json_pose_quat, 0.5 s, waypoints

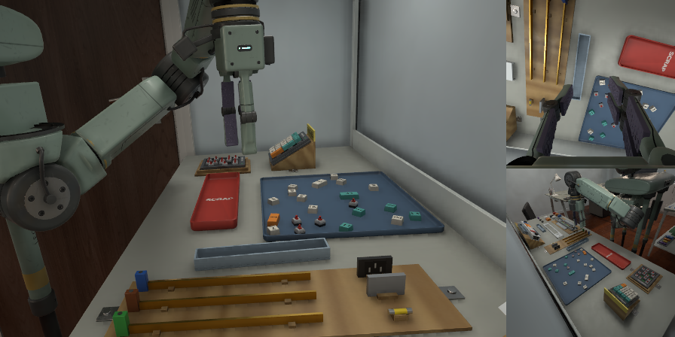R 578 -74 184, 0 0 -100, -16 99 0, 52. Base. Camera 561 -579 288, 5 96 -29, 100 -7 -6
{"arm": {"position": [0.578, -0.074, 0.184], "rotation": [0.001, 0.082, -0.997, 0.000], "gripper": 0.052}, "base": [0.000, 0.000, 0.000]}

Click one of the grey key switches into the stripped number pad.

{"arm": {"position": [0.672, -0.037, 0.099], "rotation": [-0.002, 0.159, -0.987, 0.001], "gripper": 0.011}}
